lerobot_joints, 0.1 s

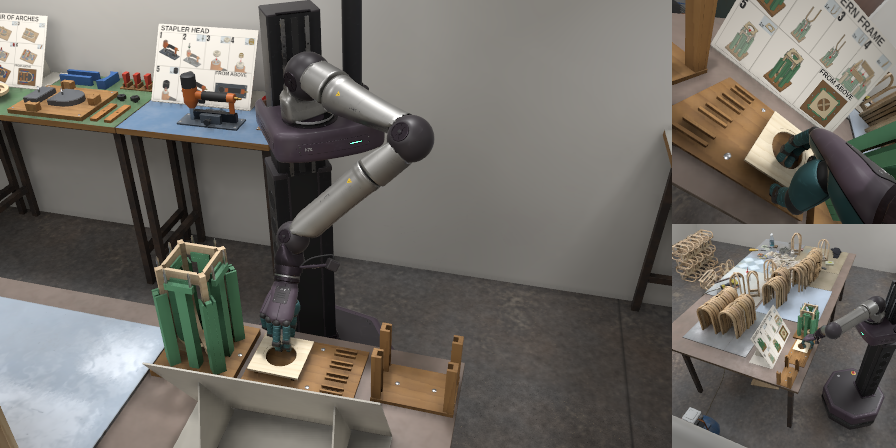R joints -22 96 -40 111 -8 -47 73, 421 -171 25, 0 0 -100, 83 -56 0, 31, tips 15 24 124, 24 70 126, 6 70 125, -10 40 66, -22 39 60. Torso joints 811. Base. Camera 1538 -387 1086, -80 24 -55, 30 95 -2
{"j1.pos": -22.0, "j2.pos": 96.4, "j3.pos": -39.6, "j4.pos": 111.2, "j5.pos": -7.7, "j6.pos": -46.7, "j7.pos": 73.2, "grip.pos": 32, "thumb_x.pos": 14.8, "thumb_y.pos": 23.7, "thumb_z.pos": 124.3, "index_x.pos": 23.6, "index_y.pos": 69.5, "index_z.pos": 125.5, "middle_x.pos": 5.9, "middle_y.pos": 69.8, "middle_z.pos": 125.4, "ring_x.pos": -9.9, "ring_y.pos": 40.3, "ring_z.pos": 65.8, "little_x.pos": -21.6, "little_y.pos": 38.9, "little_z.pos": 59.7, "t1.pos": 810.9, "forward.pos": 0.0, "left.pos": 0.0, "turn_left.pos": 0.0}

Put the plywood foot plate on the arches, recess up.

{"j1.pos": -21.9, "j2.pos": 96.4, "j3.pos": -39.6, "j4.pos": 111.2, "j5.pos": -7.7, "j6.pos": -46.7, "j7.pos": 73.2, "grip.pos": 23, "thumb_x.pos": 14.8, "thumb_y.pos": 28.7, "thumb_z.pos": 124.3, "index_x.pos": 23.6, "index_y.pos": 64.5, "index_z.pos": 125.5, "middle_x.pos": 5.9, "middle_y.pos": 64.8, "middle_z.pos": 125.4, "ring_x.pos": -9.9, "ring_y.pos": 40.3, "ring_z.pos": 65.6, "little_x.pos": -21.2, "little_y.pos": 39.1, "little_z.pos": 59.1, "t1.pos": 811.0, "forward.pos": 0.2, "left.pos": 0.0, "turn_left.pos": 0.0}
